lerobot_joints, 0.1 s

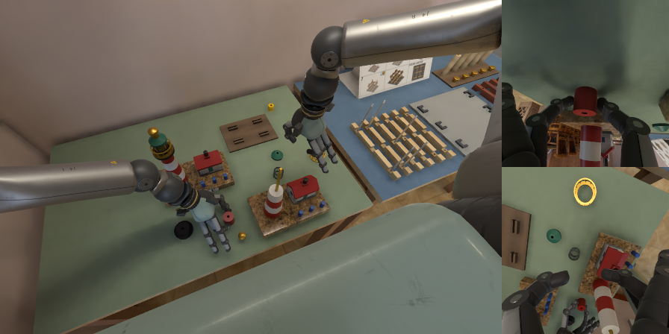R joints 110 56 -127 114 -68 3 -59, 465 -322 974, 0 0 -100, -91 -40 0, 43, tips 0 -31 129, 23 102 129, 0 29 130, -23 103 129. L joints 78 21 -122 96 -29 9 -39, 390 -46 825, -24 -51 -83, 93 -37 -3, 32, tips 0 26 146, 23 -102 129, 0 -24 147, -23 -102 129. Torso joints 819. Base. Head -21 57. Camera 121 -26 1532, 50 -19 -84, -36 -93 0
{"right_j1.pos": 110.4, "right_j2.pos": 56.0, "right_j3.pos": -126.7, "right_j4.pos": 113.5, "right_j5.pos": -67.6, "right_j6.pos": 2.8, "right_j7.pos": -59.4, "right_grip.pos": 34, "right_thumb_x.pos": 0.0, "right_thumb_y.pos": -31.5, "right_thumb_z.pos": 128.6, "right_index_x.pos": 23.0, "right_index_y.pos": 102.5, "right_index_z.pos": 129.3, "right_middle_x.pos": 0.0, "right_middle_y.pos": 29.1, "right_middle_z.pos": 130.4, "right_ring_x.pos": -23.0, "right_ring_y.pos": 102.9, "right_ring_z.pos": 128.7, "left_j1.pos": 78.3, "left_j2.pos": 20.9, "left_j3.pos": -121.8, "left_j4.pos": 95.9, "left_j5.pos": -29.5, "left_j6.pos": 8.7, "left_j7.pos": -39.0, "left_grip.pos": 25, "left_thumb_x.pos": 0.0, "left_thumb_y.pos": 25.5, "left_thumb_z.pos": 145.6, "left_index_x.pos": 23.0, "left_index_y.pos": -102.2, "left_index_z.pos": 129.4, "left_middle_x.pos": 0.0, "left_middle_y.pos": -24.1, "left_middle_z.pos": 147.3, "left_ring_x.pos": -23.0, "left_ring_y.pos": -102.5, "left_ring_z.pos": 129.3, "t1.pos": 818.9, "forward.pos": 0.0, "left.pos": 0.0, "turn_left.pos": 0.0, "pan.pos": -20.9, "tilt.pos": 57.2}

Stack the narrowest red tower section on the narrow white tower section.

{"right_j1.pos": 110.4, "right_j2.pos": 56.0, "right_j3.pos": -126.7, "right_j4.pos": 113.5, "right_j5.pos": -67.6, "right_j6.pos": 2.8, "right_j7.pos": -59.4, "right_grip.pos": 34, "right_thumb_x.pos": 0.0, "right_thumb_y.pos": -31.1, "right_thumb_z.pos": 128.5, "right_index_x.pos": 23.0, "right_index_y.pos": 102.8, "right_index_z.pos": 129.5, "right_middle_x.pos": 0.0, "right_middle_y.pos": 29.4, "right_middle_z.pos": 130.5, "right_ring_x.pos": -23.0, "right_ring_y.pos": 102.8, "right_ring_z.pos": 128.6, "left_j1.pos": 78.9, "left_j2.pos": 21.3, "left_j3.pos": -121.5, "left_j4.pos": 96.8, "left_j5.pos": -29.9, "left_j6.pos": 8.7, "left_j7.pos": -38.6, "left_grip.pos": 12, "left_thumb_x.pos": 0.0, "left_thumb_y.pos": 8.5, "left_thumb_z.pos": 139.6, "left_index_x.pos": 23.0, "left_index_y.pos": -96.2, "left_index_z.pos": 134.4, "left_middle_x.pos": 0.0, "left_middle_y.pos": 1.0, "left_middle_z.pos": 137.3, "left_ring_x.pos": -23.0, "left_ring_y.pos": -95.5, "left_ring_z.pos": 135.3, "t1.pos": 818.9, "forward.pos": 0.1, "left.pos": 0.0, "turn_left.pos": 0.0, "pan.pos": -20.9, "tilt.pos": 57.2}
